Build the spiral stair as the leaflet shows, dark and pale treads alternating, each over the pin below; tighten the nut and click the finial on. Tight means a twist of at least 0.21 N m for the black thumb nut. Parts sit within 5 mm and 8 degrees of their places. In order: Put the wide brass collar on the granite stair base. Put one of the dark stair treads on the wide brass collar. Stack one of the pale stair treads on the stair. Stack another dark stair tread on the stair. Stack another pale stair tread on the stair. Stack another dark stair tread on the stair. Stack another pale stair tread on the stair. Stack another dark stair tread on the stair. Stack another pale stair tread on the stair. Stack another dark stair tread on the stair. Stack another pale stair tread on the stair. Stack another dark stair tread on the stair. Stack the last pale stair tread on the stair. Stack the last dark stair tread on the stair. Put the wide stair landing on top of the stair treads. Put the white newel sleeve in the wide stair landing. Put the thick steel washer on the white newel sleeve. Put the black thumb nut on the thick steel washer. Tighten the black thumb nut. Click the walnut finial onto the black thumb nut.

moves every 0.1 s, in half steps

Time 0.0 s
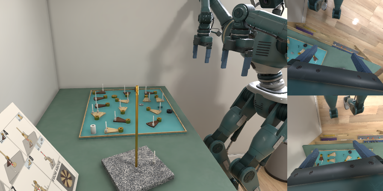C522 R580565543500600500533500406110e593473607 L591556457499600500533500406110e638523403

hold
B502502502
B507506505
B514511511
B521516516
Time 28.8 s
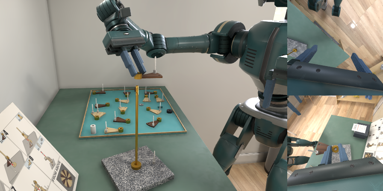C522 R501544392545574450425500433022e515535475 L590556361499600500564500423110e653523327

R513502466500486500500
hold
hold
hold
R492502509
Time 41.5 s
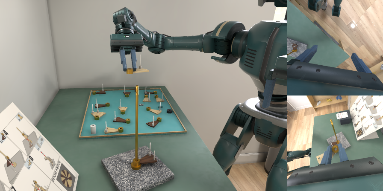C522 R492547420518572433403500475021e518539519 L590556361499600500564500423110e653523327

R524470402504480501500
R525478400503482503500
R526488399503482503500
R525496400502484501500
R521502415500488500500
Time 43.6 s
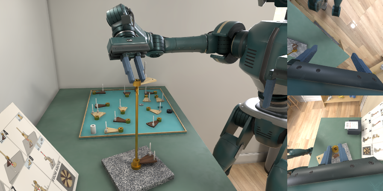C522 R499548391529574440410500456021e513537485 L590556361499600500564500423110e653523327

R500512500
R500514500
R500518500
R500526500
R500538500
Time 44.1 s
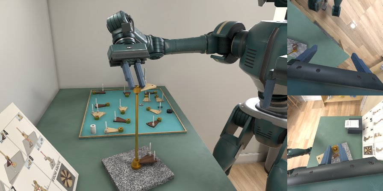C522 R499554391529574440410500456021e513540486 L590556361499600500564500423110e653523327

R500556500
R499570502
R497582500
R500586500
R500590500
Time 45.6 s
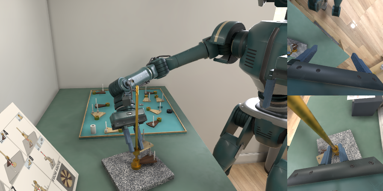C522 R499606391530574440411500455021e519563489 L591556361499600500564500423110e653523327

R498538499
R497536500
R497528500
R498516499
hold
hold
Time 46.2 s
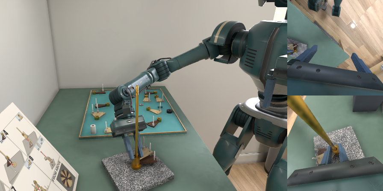C522 R499613391530574440411500455021e520566488 L591556361499600500564500423110e653523327

R499506502502500501514
hold
hold
hold
hold
hold
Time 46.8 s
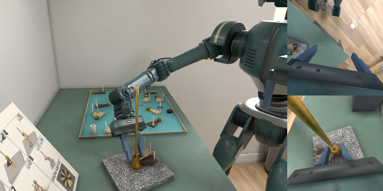C522 R499613391530574440411499455035e520566488 L590556361499600500564500423110e653523327

R494484516501508498500
R484460537501518498500
R476440556500524500500
R475438569500526500500
R479448580500524500500
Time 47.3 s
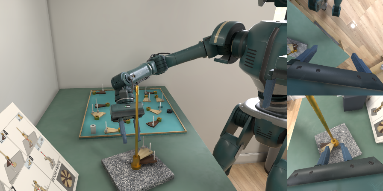C522 R494602402519574436404500471035e519561503 L590556361499600500564500423110e653523327

R483458588500520500500
R489474596498516499500
R493486600498512499500e525462593
R498496601500510500500
R499502599500512500500
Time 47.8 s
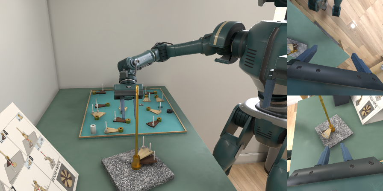C522 R491596428509574434401499486035e525551529 L590556361499600500564501423110e653523327

R499508599501514498500
R499510599501518498500
R499512599500522500500
R498514601500524500500
R498518601500524500500
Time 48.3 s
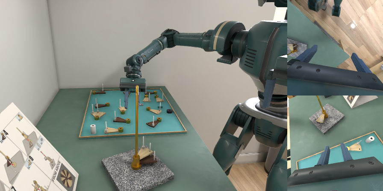C522 R491598456497574433400500505035e537534548 L590556361499600500564501423110e653523327

R499520599500526500500
R499520599500530500500
R499520597500530500500
R498520582500526500500
R498516561500520500500
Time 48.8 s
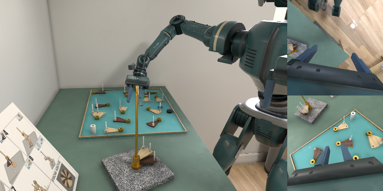C522 R490604482479574436405500531035e549519556 L590556361499600500564500423110e653523327

R500508534501510498500
hold
R500502500500500500500
hold
R500500500
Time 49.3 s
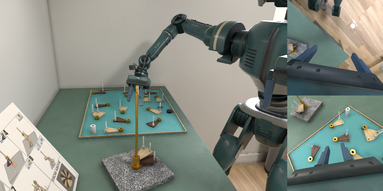C522 R490605486476574437406500535035e550518557 L590556361499600500564500423110e653523327

hold
Re508510507
Re512518510
Re509520511
Re508518509
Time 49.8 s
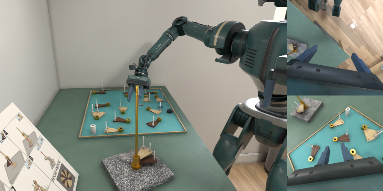C522 R490604486476574437406500535035e552521558 L590556361499600500564500423110e653523327

Re511520509
Re513520509
Re513520509
Re508520507
Re509522508
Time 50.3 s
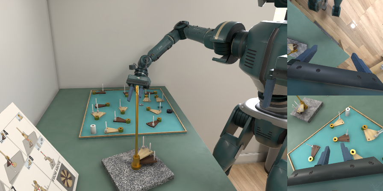C522 R490605486476574437406500535035e555526561 L590556361499600500564500423110e653523327

Re508524507
Re512522508
Re510524506
Re513528506 Le497504500
R499498502
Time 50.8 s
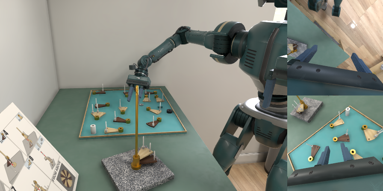C522 R490604486476574437406500535035e558533562 L590556361499600500564500423110e653524327

hold
hold
hold
R494520482
R487542465
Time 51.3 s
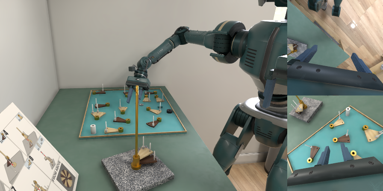C522 R490608484476574437406500535035e556534561 L591556361499600500564500423110e653524327

R484556457
R482556456
R484548460
R488538468
R491528479
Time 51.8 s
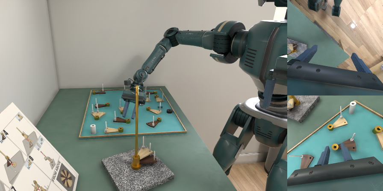C522 R485621473477574437406500535035e541535552 L590556361499600500564500423110e653524327

R495518485
R497510492
R498502499
hold
hold
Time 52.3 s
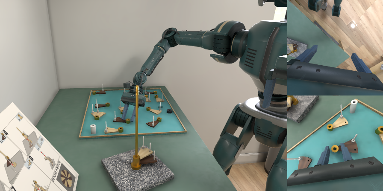C522 R485622472476574437406500535035e538535549 L590556361499600500564500423110e653524327

R500500500500500500465
hold
R500500500
hold
hold
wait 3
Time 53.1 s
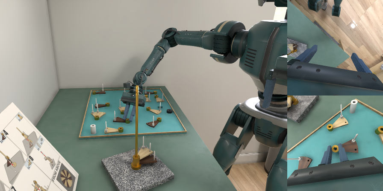C522 R485622472476574437406500535021e538535549 L590556361499600500564500423110e653524327

R501470498
R500438497
R495418490500502500500
R488408477500506500500
R478412458500510500500
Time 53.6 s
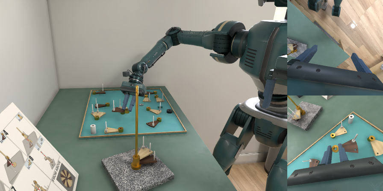C522 R484606469475574438407500537021e544534554 L590556361499600500564500423110e653524327

R470422443500514500500
R467426434500516500500
R468426433498518499500
R474424433498522499500
R482424435500526500500
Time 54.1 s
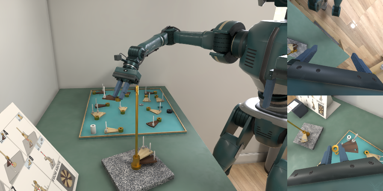C522 R476585452466574443414500551021e535533546 L590556361499600500564500423110e653524327

R491426437500530500500
R500428442500534500500
R507434448499536502500
R514442454499536502500e468474451
R520448459498536499500
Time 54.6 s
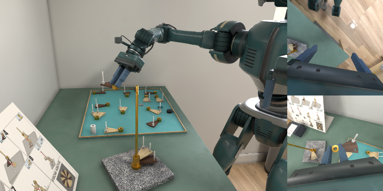C522 R476568438451574454431499573021e525528533 L590556361499600500564500423110e653524327

R521450463498536499500
R523456467500536500500
R525456468500536500500
R527458465500536500500
R525460461500536500500
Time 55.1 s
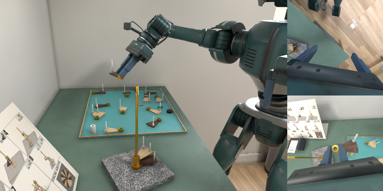C522 R483554428437574475463500593021e517521516 L590556361499600500564500423110e653524327

R525462456500536500500
R527466450498536499500e491460400
R527468438500536500500
R524472426500536500500
R521484415500530500500
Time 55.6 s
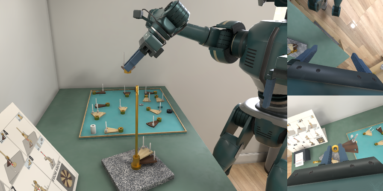C522 R489544412433574498497500600021e516511487 L590556361499600500564500423110e653524327

R517494409500526500500
R514500420500520500500
R510502440500512500500
R505502467
hold
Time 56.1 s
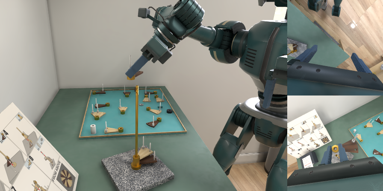C522 R493544394434574509513499599021e522510463 L590556361499600500564500423110e653524327

R498500499
hold
R501500498
R510502498500500503500e505490497
R520504496e508486494
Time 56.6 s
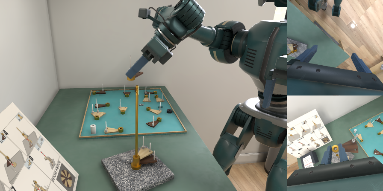C522 R493544393433574509513500599021e522509463 L590556361499600500564500423110e653524327

R521508494502502501500e508488491
R515510497502502501500e506492490
R508512499e504494495
R503510500e500502497
R500508500
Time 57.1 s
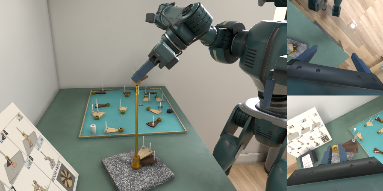C522 R497547392432573510514499599021e523507461 L590556361499600500564500423110e653524327

R500510500
R500510500
R500510500
R500514500
R497522500
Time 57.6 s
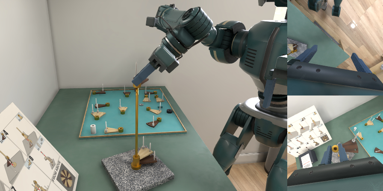C522 R497550392432573510514499599021e523509461 L591556361499600500564500423110e653524327

R497528500
R499536502502500501500
R497552500
R497566500
R497580500
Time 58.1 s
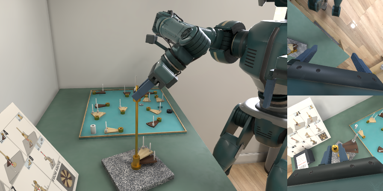C522 R497562392432573510513499599021e521515460 L591556361499600500564500423110e653524327

R497586500
R497588500
R497588500
R497586500
R497582500
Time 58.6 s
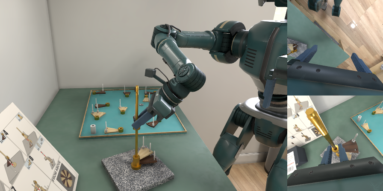C522 R497585392432573510514499599021e520527458 L591556361499600500564500423110e653524327

R497570500
R497556500
R497540500
R497530500e504506493
R497526500e504504493
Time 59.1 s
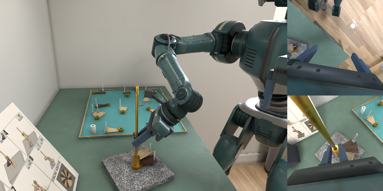C522 R497599392432573510514499599021e521534456 L590556361499600500564500423110e653523327

R496524499e503510497
R496532499e503520497
R497536500
R496536499
R496526499
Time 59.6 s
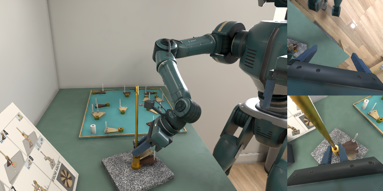C522 R497608392433573510514498599021e522538455 L590556361499600500564500423110e653524327

R497514500
hold
hold
R496504499500500500515
R496504499500500500514
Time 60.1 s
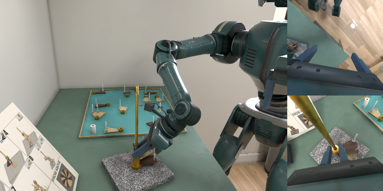C522 R497609392432573510514499599026e523539454 L591556361499600500564500423110e653524327

hold
hold
R500502503
hold
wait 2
R520480499500504500500
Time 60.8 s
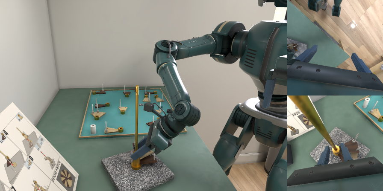C522 R497609392432573510514499599035e522539455 L590556361499600500564500423110e653524327

R541458498498506499500
R556436506498508496500
R557432525498512493500
R538446557496510486500
R514466585496508480500
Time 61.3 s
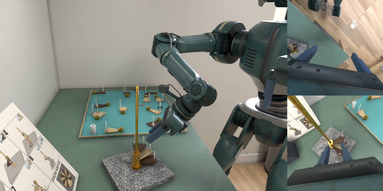C522 R509595398437577513521500598035e520532459 L591556361499600500564501423110e653524327

R492484598496506480500
R482498601496504480500
R478506602497504482500e479492616
R476506601497504485500e489492614
R476508601498504490500e498498609
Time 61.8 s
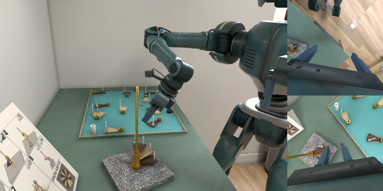C522 R505594425452587512525500597035e513530489 L590556361499600500564501423110e653524327

R477512604498506496500
R477516604502508501500
R476516601503508503500
R476516601503508505500
R475516603503508508500
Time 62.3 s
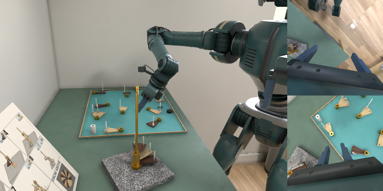C522 R499598454452586516531500595035e517532517 L590556361499600500564501423110e653524327

R475518603505508512500
R476520601507508514500
R476520601507508516500
R476520598507510516500
R481518584507508514500
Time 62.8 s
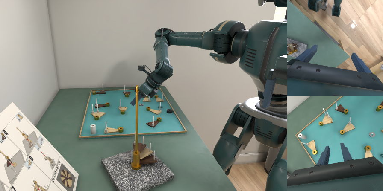C522 R492603482442578524539500592035e529534539 L590556361499600500564501423110e653524327

R485514564506506511500
R491506535503504508500
R498502511
R500500500500500500500
hold
